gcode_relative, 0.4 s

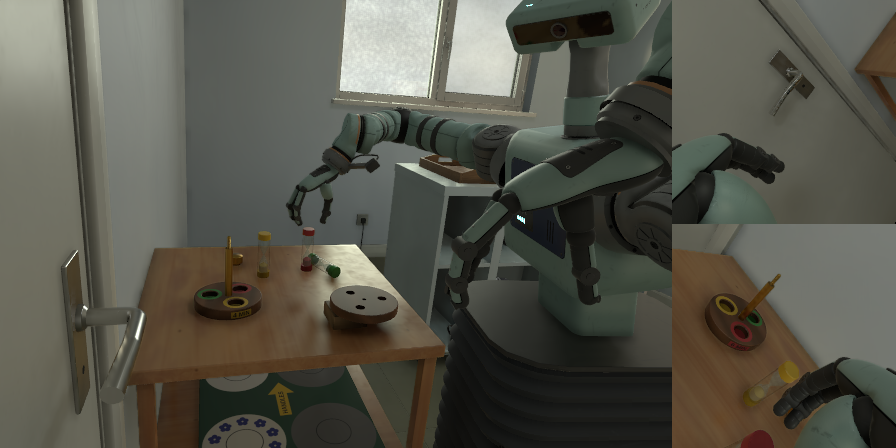R 478 -195 114, 0 0 -100, 94 33 0, 40, tips 13 13 104, 17 66 105, 3 65 105. L 355 434 253, 0 0 -100, -100 0 0, 81, tips 13 10 103, 18 -89 104, 3 -90 105. Base. Camera 526 727 384, -10 -95 -29, -99 9 8

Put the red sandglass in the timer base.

T1 G91 G1 X2.0 Y0.8 Z-20.6 A-0.4 B-0.1 C-0.5 S27.4
T1 M100 (thumb) 0.1 2.6 0.1
T1 M100 (index) 0.0 -5.0 0.0
T1 M100 (middle) 0.0 -4.0 0.1
